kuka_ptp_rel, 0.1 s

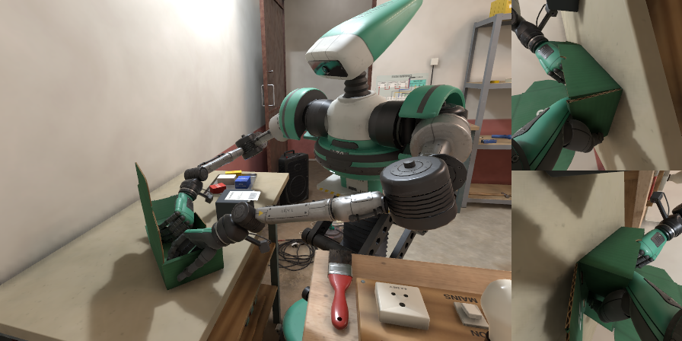R joints 23 63 -24 106 75 -34 -93, 576 -287 23, 81 -16 -57, 5 98 -20, 0, tips 18 43 122, 20 56 126, 3 49 125, -12 46 119, -28 49 109. L joints 91 21 -104 88 34 -25 -12, 608 -84 27, 78 -2 -62, 9 99 9, 10, tips 12 -38 125, 21 -65 124, 5 -60 124, -12 -61 121, -27 -63 109. Torso joints 192. Base. Camera 781 479 456, -56 -77 -31, -80 60 -6

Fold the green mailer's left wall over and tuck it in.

R: PTP_REL {A1 0.14, A2 -0.12, A3 -0.07, A4 -0.11, A5 -0.04, A6 -0.10, A7 -0.02}
L: PTP_REL {A1 0.03, A2 -0.06, A3 -0.23, A4 -0.21, A5 -0.19, A6 0.24, A7 0.30}
L: GRIP(0.0)
